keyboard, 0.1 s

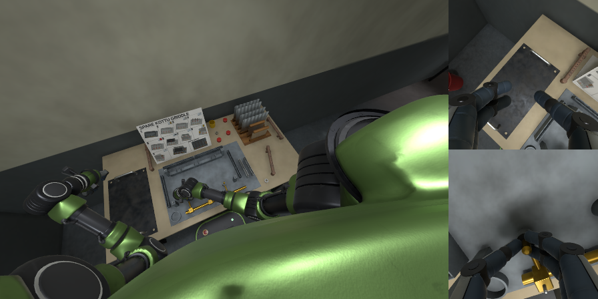R -234 961 182, 2 100 0, 99 -2 10, 4, tips 0 -10 146, 12 10 146, -12 11 147. L -555 647 187, -40 90 18, 53 6 85, 30, tips 0 24 146, 12 -23 147, -12 -23 147. Base. Camera 1003, 0 88 48, 100 0 0

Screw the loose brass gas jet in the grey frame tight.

R> e1 z3 thumb 0 -2 1 index 0 2 0 middle 0 1 0
